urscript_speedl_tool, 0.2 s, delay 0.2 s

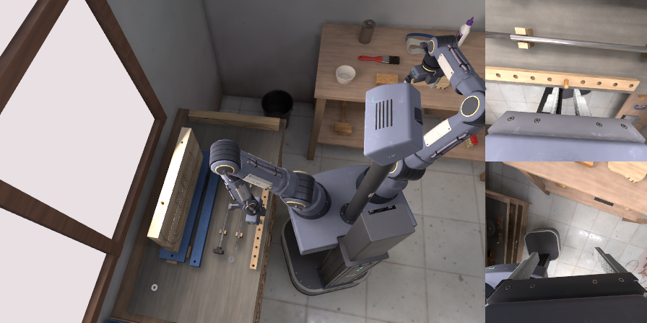R 601 1117 861, 0 100 0, 98 0 20, 110. L -55 1440 441, 21 98 -4, 19 0 98, 28. Base. Camera 1517, -8 89 45, 100 9 0

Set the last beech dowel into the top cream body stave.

speedl(in_tool([0.000, 0.000, 0.000, 0.00, 0.00, 0.00]), a=5) # right
rq_move(0) # right
speedl(in_tool([0.005, 0.001, 0.031, 0.00, 0.00, 0.00]), a=5) # left
rq_move(189) # left
set_base([0.000, 0.000, 0.00])
